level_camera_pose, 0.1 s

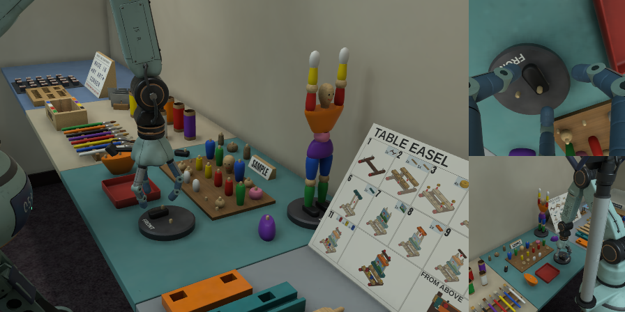R -176 526 975, -1 100 0, 45 0 89, 63, tips 0 -40 147, 34 20 146, -34 20 147. Base. Camera 593, 1 40 92, 100 -2 0
R456631494499600500545500589063t500500500i500500500m500500500 B500500500

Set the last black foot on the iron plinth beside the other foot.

R456630494499600500545500589066t500497500i504502500m497501500
